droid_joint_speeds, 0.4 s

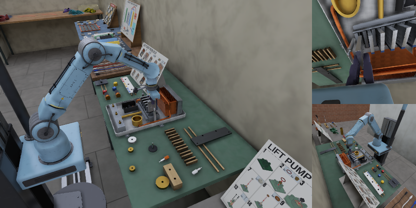R joints -7 38 0 89 -16 62 -10, 618 72 123, -1 0 -100, 0 100 0, 9. Torso joints 456. Base. Camera 284 -844 772, 30 77 -57, 92 -38 -3

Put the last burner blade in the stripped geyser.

[0.00, 0.02, 0.00, 0.01, 0.01, -0.04, 0.01, 1.00, 0.000, 0.000, 0.000, 0.000]
